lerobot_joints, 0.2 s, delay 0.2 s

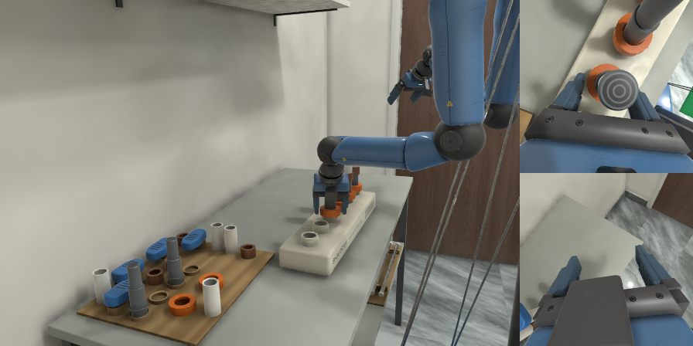R joints 24 -3 131 0 -83 0, 489 -398 370, 65 -29 -71, -40 -91 0, 94. L joints 3 -14 99 23 -70 121, 404 153 104, 29 -35 -89, -77 -64 0, 70. Torso joints 824. Base. Camera -314 1080 542, 71 -65 -27, -68 -73 -5
{"right_j1.pos": 24.1, "right_j2.pos": -3.4, "right_j3.pos": 130.9, "right_j4.pos": 0.2, "right_j5.pos": -82.6, "right_j6.pos": -0.2, "right_grip.pos": 100, "left_j1.pos": 3.3, "left_j2.pos": -14.1, "left_j3.pos": 99.2, "left_j4.pos": 22.8, "left_j5.pos": -70.1, "left_j6.pos": 121.3, "left_grip.pos": 75, "t1.pos": 824.4, "forward.pos": 0.0, "left.pos": 0.0, "turn_left.pos": 0.0}

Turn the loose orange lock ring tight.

{"right_j1.pos": 24.1, "right_j2.pos": -3.4, "right_j3.pos": 130.9, "right_j4.pos": 0.2, "right_j5.pos": -82.6, "right_j6.pos": -0.2, "right_grip.pos": 100, "left_j1.pos": -7.5, "left_j2.pos": -18.8, "left_j3.pos": 102.9, "left_j4.pos": 7.2, "left_j5.pos": -58.2, "left_j6.pos": 164.4, "left_grip.pos": 58, "t1.pos": 824.4, "forward.pos": 0.0, "left.pos": 0.1, "turn_left.pos": 0.0}
